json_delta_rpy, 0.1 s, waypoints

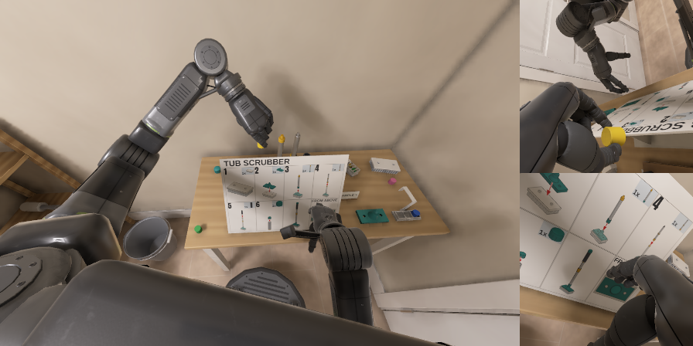R 284 -100 909, 0 0 -100, 100 0 0, 96, tips 15 -12 123, 21 106 124, 4 106 125, -13 107 122, -28 104 102. L 438 94 1097, 28 -29 -91, 73 68 1, 10, tips 15 -29 124, 15 -64 125, 7 -45 63, -10 -43 56, -22 -42 51. Base. Head 12 52. Camera 68 17 1437, 60 13 -79, 21 -98 0

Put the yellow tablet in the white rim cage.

{"right": {"position": {"x": -0.4, "y": 0.7, "z": 0.2}}, "left": {"position": {"x": -8.9, "y": -14.8, "z": -0.7}, "rotation": {"roll": -0.3, "pitch": 0.6, "yaw": 0.1}, "grip": 0.00, "thumb": {"thumb_x": 1.0, "thumb_y": -12.0, "thumb_z": -3.4}, "index": {"index_x": 1.6, "index_y": 11.3, "index_z": -3.1}, "ring": {"ring_x": -0.1, "ring_y": -0.2, "ring_z": -0.1}, "little": {"little_x": 0.7, "little_y": 0.9, "little_z": 0.6}}, "base": {"forward": -0.3, "left": 0.0, "turn_left": 0.0}, "head": {"pan": 0.6, "tilt": -0.1}}
